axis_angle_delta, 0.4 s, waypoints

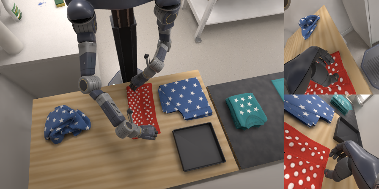R 606 -1 855, 1 3 -100, 14 99 3, 39, tips 15 20 124, 21 74 125, 4 74 125, -12 73 122, -27 75 109. L 284 12 855, -1 4 -100, -8 100 4, 34, tips 16 -24 124, 21 -71 125, 4 -74 125, -13 -75 121, -27 -77 109. Base. Camera 781 -87 1852, -39 10 -92, 22 97 1

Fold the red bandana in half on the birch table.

right position: -0.2 -7.3 -0.9; rotation: -0.95 0.30 -0.05 1.8; gripper: 3.9; thumb: 0.0 0.0 0.0; index: 0.0 0.0 0.0; middle: 0.0 0.0 0.0; ring: 0.0 0.2 0.0; little: 0.0 0.2 0.0
left position: 0.2 -7.3 -0.8; rotation: -0.96 -0.28 -0.06 1.5; gripper: 4.0; thumb: -0.1 0.5 0.1; index: 0.0 -0.3 0.0; middle: -0.1 0.1 0.0; ring: 0.0 0.0 0.0; little: 0.0 0.1 0.0
base: 0.0 0.0 0.0
